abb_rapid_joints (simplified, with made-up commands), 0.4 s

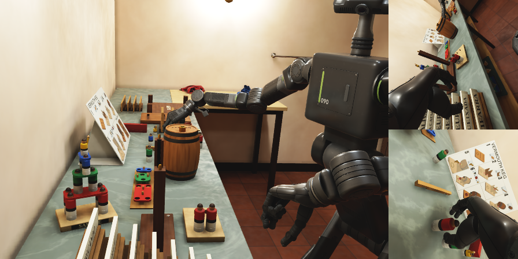R joints 1 56 27 50 81 -52 -80, 358 -756 66, 17 -33 -93, 97 24 9, 44, tips 15 17 124, 24 76 125, 6 76 125, -10 40 66, -21 39 59. L joints 51 57 -45 74 110 -73 -94, 519 341 182, 34 -10 -94, 3 99 -10, 42, tips 15 -18 125, 24 -75 125, 6 -76 126, -10 -40 66, -21 -40 59. Torso joints 389. Base. Camera 976 889 602, -39 -87 -28, -92 40 5
T_ROB_R: MoveAbsJ [1.1,56.0,27.3,50.1,80.6,-52.3,-80.1], v10, fine, tool0;
T_ROB_R: g_MoveTo 44.1;
T_ROB_R: Set_thumb [15.1,17.1,124.0];
T_ROB_R: Set_index [23.6,76.4,125.1];
T_ROB_R: Set_middle [6.0,75.9,125.0];
T_ROB_R: Set_ring [-9.6,40.1,65.7];
T_ROB_R: Set_little [-20.8,38.8,59.4];
T_ROB_L: MoveAbsJ [51.4,57.0,-45.0,74.0,109.7,-73.2,-94.2], v10, fine, tool0;
T_ROB_L: g_MoveTo 42.4;
T_ROB_L: Set_thumb [14.9,-17.9,124.6];
T_ROB_L: Set_index [24.1,-75.2,125.4];
T_ROB_L: Set_middle [6.1,-75.5,125.7];
T_ROB_L: Set_ring [-9.7,-40.4,65.8];
T_ROB_L: Set_little [-21.1,-39.6,59.4];
Set_torso [388.6];
Set_base [0.0,0.0,0.0];

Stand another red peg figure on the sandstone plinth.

T_ROB_R: MoveAbsJ [2.2,55.6,26.8,48.7,80.7,-51.9,-81.4], v20, fine, tool0;
T_ROB_R: g_MoveTo 37.7;
T_ROB_R: Set_thumb [15.1,22.1,124.0];
T_ROB_R: Set_index [23.6,72.4,125.1];
T_ROB_R: Set_middle [6.0,71.9,125.0];
T_ROB_R: Set_ring [-9.7,40.2,65.9];
T_ROB_R: Set_little [-21.4,38.8,59.4];
T_ROB_L: g_MoveTo 42.5;
T_ROB_L: Set_thumb [15.0,-17.3,124.6];
T_ROB_L: Set_ring [-9.8,-40.4,65.8];
T_ROB_L: Set_little [-20.9,-39.6,59.5];
Set_base [0.0,0.1,0.0];
